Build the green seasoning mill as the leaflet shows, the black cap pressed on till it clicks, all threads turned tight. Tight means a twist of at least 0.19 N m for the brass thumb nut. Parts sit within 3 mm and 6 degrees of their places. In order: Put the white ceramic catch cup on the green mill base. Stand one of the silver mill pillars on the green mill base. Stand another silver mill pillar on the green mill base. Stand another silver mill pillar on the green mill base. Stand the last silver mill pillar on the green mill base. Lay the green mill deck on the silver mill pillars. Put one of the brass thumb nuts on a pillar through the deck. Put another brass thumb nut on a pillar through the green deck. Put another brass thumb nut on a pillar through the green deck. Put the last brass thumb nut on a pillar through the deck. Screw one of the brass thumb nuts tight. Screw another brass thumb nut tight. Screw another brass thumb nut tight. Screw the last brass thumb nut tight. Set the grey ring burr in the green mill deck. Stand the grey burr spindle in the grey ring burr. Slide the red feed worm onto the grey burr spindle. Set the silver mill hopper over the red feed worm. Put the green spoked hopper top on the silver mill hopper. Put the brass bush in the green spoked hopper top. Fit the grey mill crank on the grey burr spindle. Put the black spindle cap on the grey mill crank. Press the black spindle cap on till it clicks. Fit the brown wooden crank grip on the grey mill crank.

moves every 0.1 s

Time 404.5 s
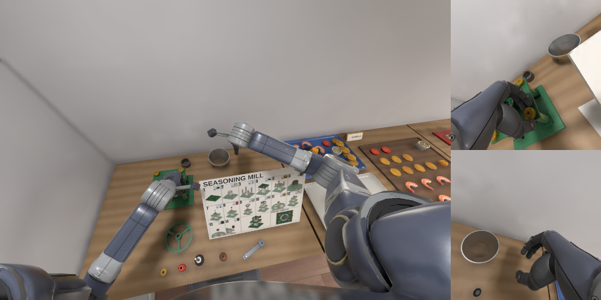C551 R514628358500600500519500598032t515523624i524570625m506570626r490540566l479539560e582593307 L451649318500600500522500402023t515472625i524433625m506434625r490460566l479461559e416619228

L500501499t500499500i500504500m500505500
Lt500500499i500504500m500505500
L500500499500502500500i500504500m501500500
L500500499500508500500t500498500i499500500m500501500
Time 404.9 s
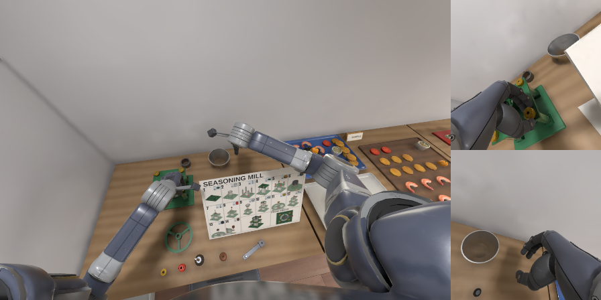C551 R514628358500600500519500598032t515523624i524570625m506570626r490540566l479539560e582593307 L451649318499600500520500402020t515473624i524437625m506437626r490460566l479461559e415619228

L500500499500517500500t501492498i499502499m500503498r500500499
L500500498500531500500t501486497i499504499m499506498r500500497l501500497
L500501498499543499500e451466508
L500500498499547499500i499505498m500506498r500500497
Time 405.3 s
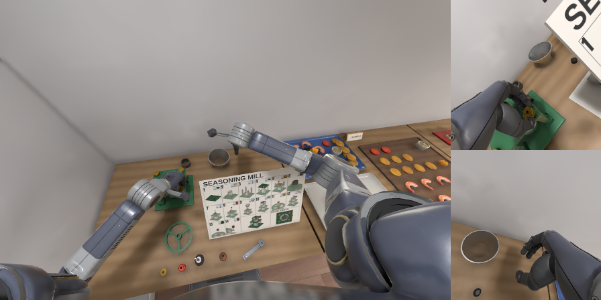C551 R514628358500600500519500598032t515523624i524570625m506570626r490540566l479539560e582593307 L451649318499600499485499401018t516470624i524437625m506437625r490460564l479461558e400610229

L500500499500547499500t499487496i499507497m500507497r500500497l501500497
L500500499500546499500t499486496i499508497m500508497e464453533
L500500499500545499500r500500497
L501499499500546499500r499500497l500500498
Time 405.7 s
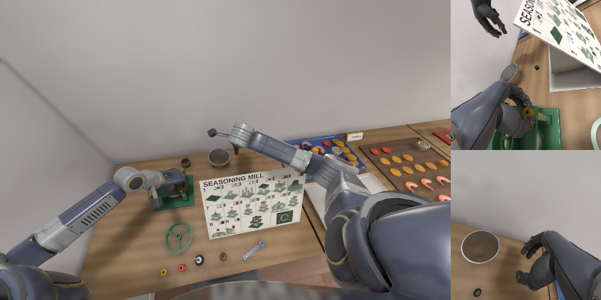C551 R514628358500600500519500598032t515523624i524570625m506570626r490540566l479539560e582593307 L451649317499600499419499441017t516470624i524437625m506438625r491460560l480461555e384590242

L501499499500548500500i499507498
L501499499500549499500
L501499499500550499500t499486496r500499498l500499499
L501499498500550499500
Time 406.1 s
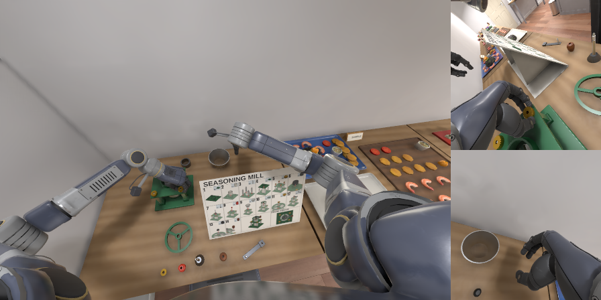C551 R514628358500600500519500598032t515523624i524570625m506570626r490540566l479539560e583593307 L451649318499600500400499510017t516470624i524437625m506438625r490460558l479461553e387586259

L501499498500549500500t498488496i499506498m500507497l500499499e521487549
L501499498500549500500t498491498i499504499m500506498r500499499l500499499
L501499498500549500500t498490497e528486546
L501499498500549500500t499490497r500498499l500499499
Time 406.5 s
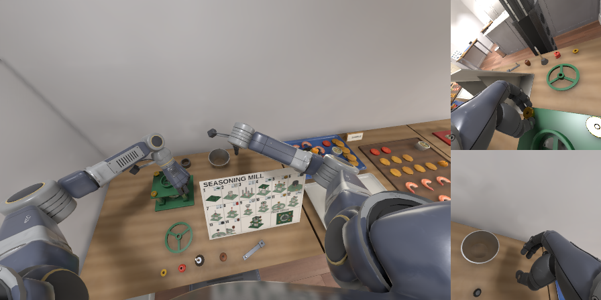C552 R514628358500600500519500598032t515523624i524570625m506570626r490540566l479539560e583593307 L451650317500600500433500575018t515471624i524438625m506438625r490459557l478459552e396581278

L501499498500549500500t499488497i499505499e530486536
L501499498500549501500t499486496m500507497
L501499498500549501500t499485496i499506499
L500499498500535500500i499506498e519490517
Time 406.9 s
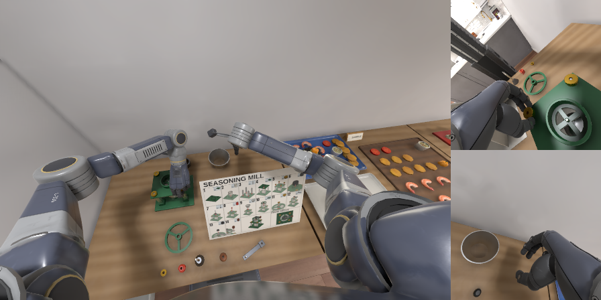C552 R514628358500600500519500598032t515523624i524570625m506570626r490540566l479539560e583593306 L452650317500600500492500600018t515470624i524438625m506438625r490457556l478459551e408576291

L500499498500515500500
hold
hold
Lt499490497i499504499m500505498
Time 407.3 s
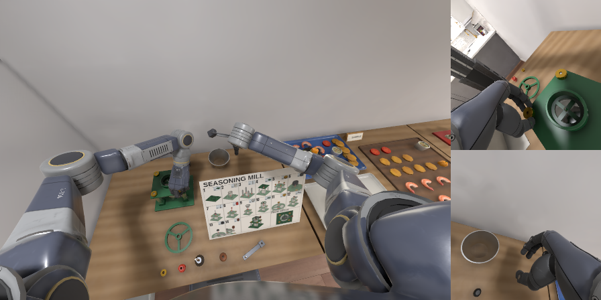C552 R514628358500600500519500598032t515523624i524570625m506570626r490540566l479539560e583593306 L451650317500600500515500599017t515470624i524438625m506438625r490457556l478459551e410574293

Lt500498500i500501500m500501500
L501498498t500501500i500499500m500499500
L501498498501498500500t500502500i500497500m500497500
L500499498501491500500t500503500i500496500m500496500
L500499498500482500500t500504500i500495500m500494500r500500501l500500501
